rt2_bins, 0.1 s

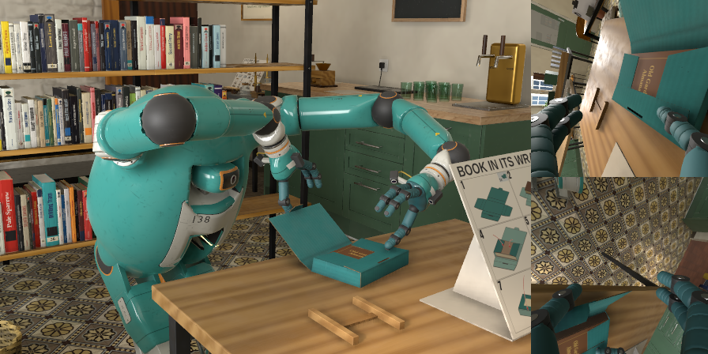R 349 91 920, 7 53 -84, -18 84 51, 96, tips 0 -57 145, 12 56 147, -12 56 147. L 589 77 912, -12 -85 -51, -19 53 -83, 96, tips 0 57 145, 12 -56 147, -12 -56 147. Base. Camera 1266 -992 1308, -67 70 -23, 72 70 1

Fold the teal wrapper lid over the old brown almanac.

0 138 127 139 133 119 125 60 128 128 128 128 128 128 128 128 128 128 128 128 128 128 128 49 128 128 128 128 128 128 128 128 128 128 128 128
